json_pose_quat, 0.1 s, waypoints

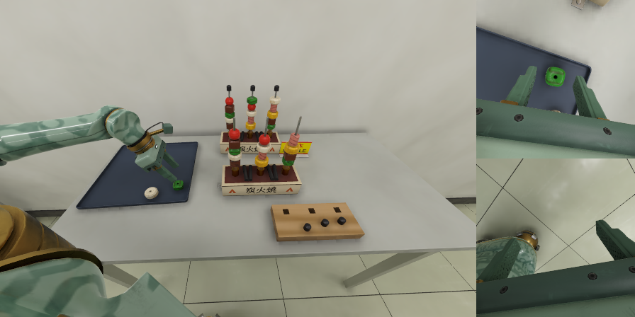R 368 -434 598, 0 0 -100, 0 -100 0, 110. L 396 418 883, 25 -31 -92, -76 -65 2, 54. Base. Head 30 42. Camera 183 42 1277, 64 37 -67, 50 -87 0
{"right": {"position": [0.368, -0.434, 0.598], "rotation": [0.000, 1.000, 0.001, 0.000], "gripper": 0.110}, "left": {"position": [0.396, 0.418, 0.883], "rotation": [0.093, 0.890, -0.409, 0.181], "gripper": 0.054}, "base": [0.000, 0.000, 0.000], "head": [0.521, 0.732]}

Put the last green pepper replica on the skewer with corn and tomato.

{"left": {"position": [0.397, 0.412, 0.846]}, "base": [0.000, 0.000, -0.001], "head": [0.518, 0.733]}
